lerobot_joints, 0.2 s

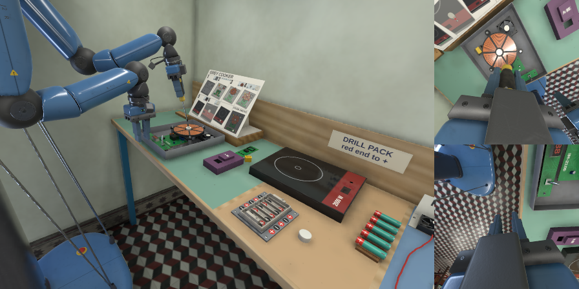R joints -16 -12 117 0 -105 -82, 349 -138 972, 0 0 -100, 99 15 0, 24. L joints -27 28 88 -2 -102 -17, 577 -34 1094, 23 -8 -97, -68 -73 -10, 30. Torso joints 845. Base. Camera 80 -840 1295, 61 67 -43, 76 -65 7
{"right_j1.pos": -16.2, "right_j2.pos": -11.6, "right_j3.pos": 117.0, "right_j4.pos": -0.1, "right_j5.pos": -105.2, "right_j6.pos": -82.3, "right_grip.pos": 26, "left_j1.pos": -27.4, "left_j2.pos": 27.7, "left_j3.pos": 88.2, "left_j4.pos": -2.1, "left_j5.pos": -102.2, "left_j6.pos": -16.6, "left_grip.pos": 32, "t1.pos": 845.0, "forward.pos": 0.0, "left.pos": 0.0, "turn_left.pos": 0.0}

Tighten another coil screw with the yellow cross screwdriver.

{"right_j1.pos": -16.1, "right_j2.pos": -11.6, "right_j3.pos": 117.0, "right_j4.pos": -0.1, "right_j5.pos": -105.2, "right_j6.pos": -82.3, "right_grip.pos": 26, "left_j1.pos": -28.9, "left_j2.pos": 28.7, "left_j3.pos": 86.7, "left_j4.pos": -2.6, "left_j5.pos": -102.5, "left_j6.pos": 9.8, "left_grip.pos": 0, "t1.pos": 845.0, "forward.pos": 0.1, "left.pos": 0.0, "turn_left.pos": 0.0}
